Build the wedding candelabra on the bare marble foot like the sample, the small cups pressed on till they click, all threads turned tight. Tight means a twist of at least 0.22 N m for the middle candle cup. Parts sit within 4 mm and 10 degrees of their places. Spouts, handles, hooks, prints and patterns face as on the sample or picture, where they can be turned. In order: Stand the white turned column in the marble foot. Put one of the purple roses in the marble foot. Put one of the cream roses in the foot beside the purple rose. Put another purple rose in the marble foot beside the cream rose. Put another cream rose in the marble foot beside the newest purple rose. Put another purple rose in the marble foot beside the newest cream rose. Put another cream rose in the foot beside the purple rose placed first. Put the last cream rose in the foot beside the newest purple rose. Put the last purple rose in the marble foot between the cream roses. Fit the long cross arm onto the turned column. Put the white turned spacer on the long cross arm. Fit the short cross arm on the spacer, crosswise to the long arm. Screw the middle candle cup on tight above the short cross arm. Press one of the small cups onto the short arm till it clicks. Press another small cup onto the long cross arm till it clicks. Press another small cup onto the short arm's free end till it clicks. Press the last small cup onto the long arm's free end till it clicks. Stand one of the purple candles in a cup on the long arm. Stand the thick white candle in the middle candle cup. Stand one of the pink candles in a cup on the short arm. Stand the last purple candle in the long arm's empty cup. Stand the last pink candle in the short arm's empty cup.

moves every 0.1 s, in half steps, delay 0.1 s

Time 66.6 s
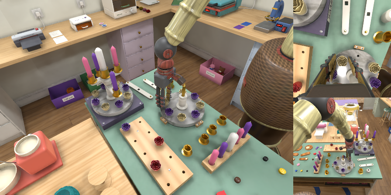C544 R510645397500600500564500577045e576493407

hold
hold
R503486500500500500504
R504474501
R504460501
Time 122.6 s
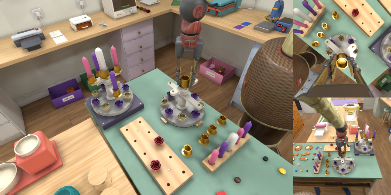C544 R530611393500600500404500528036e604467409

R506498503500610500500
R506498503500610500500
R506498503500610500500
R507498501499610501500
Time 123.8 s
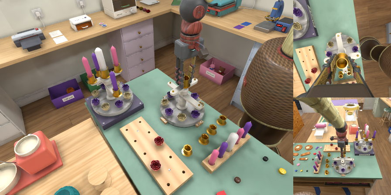C544 R531611393500600501594499534036e604467408

R504498498499610501500
R504498498499610501500
R504498498499612501500
R503498500499606501500
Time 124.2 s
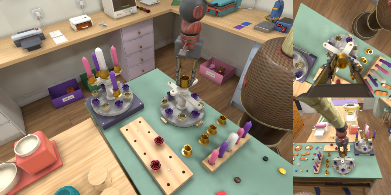C544 R531611393501600500588500453036e603467408

R503498500499584501500
R503498500499556501500
R503498500500528500500
R503498500500510500500
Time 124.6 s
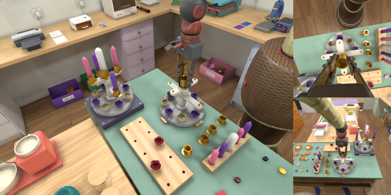C544 R531611393500600500544500410036e604467408

hold
hold
R503498500500494500511
R503498500500484500500
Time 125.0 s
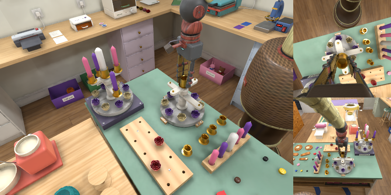C544 R531611393501600500540500408036e604467408

R503498500500468500500
R503498500500448500500
R503496503500422500500
R503496503500400500500
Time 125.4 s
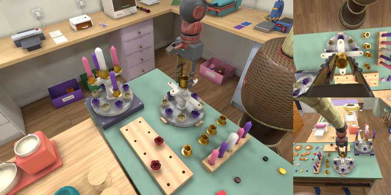C544 R531611393501600500560500420047e603467408

R503496503499390501500
R503496503499388501500
R503496503500390500500
R501496501501390501500
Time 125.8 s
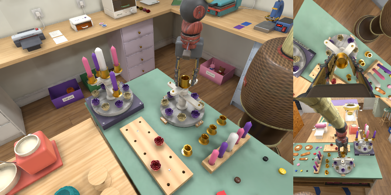C544 R531611393500600500599500486047e604467409

R503496500501390501500
R503496500500388500500
R501496501500388500500
R501496501500390500500
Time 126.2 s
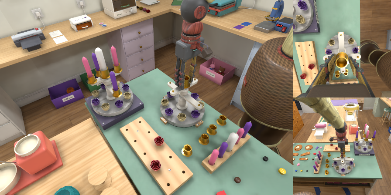C544 R531611393500600500577500564047e604467408

R503496503500390500500
R503496503500390500500
R503498503501390501500
R501498501501388501500
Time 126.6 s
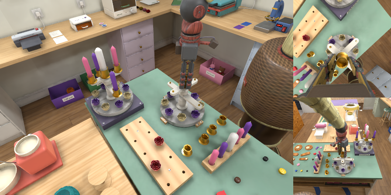C544 R531611393500600500504500600047e604467409

R503496500500388500500
R501496501500390500500
R503496503500390500500
R503496503500388500500
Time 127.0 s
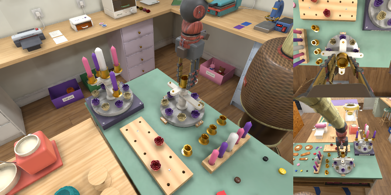C544 R531611393500600500429500570047e604467409

R503496500501388501500
R503496500501390501500
R503496500500390500500
R501496501500390500500
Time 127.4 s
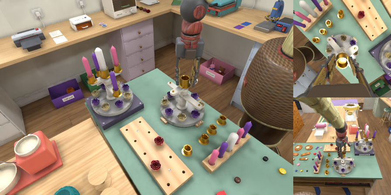C544 R531611393500600500400500494047e604467408

R503498503500390500500
R503498503500388500500
R503496503500388500500
R504496501500394500500
